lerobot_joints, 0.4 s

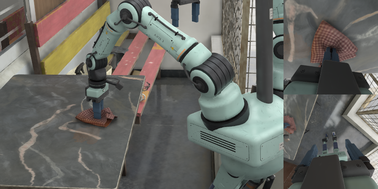R joints -33 16 -6 90 -19 80 31, 363 -74 1102, 0 0 -100, 0 -100 0, 94. L joints 2 44 -17 90 -13 36 26, 450 301 782, 4 2 -100, 51 -86 0, 7. Torso joints 328. Camera -993 1151 1565, 74 -55 -39, -60 -80 -3
{"right_j1.pos": -33.0, "right_j2.pos": 15.8, "right_j3.pos": -5.6, "right_j4.pos": 89.6, "right_j5.pos": -19.0, "right_j6.pos": 79.8, "right_j7.pos": 30.9, "right_grip.pos": 100, "left_j1.pos": 2.4, "left_j2.pos": 43.8, "left_j3.pos": -16.7, "left_j4.pos": 89.5, "left_j5.pos": -12.7, "left_j6.pos": 36.2, "left_j7.pos": 25.9, "left_grip.pos": 7, "t1.pos": 327.8}

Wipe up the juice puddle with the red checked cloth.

{"right_j1.pos": -33.0, "right_j2.pos": 15.7, "right_j3.pos": -5.6, "right_j4.pos": 89.6, "right_j5.pos": -19.0, "right_j6.pos": 79.8, "right_j7.pos": 30.8, "right_grip.pos": 100, "left_j1.pos": -0.4, "left_j2.pos": 41.9, "left_j3.pos": -16.5, "left_j4.pos": 87.9, "left_j5.pos": -13.1, "left_j6.pos": 38.6, "left_j7.pos": 26.4, "left_grip.pos": 6, "t1.pos": 327.7}
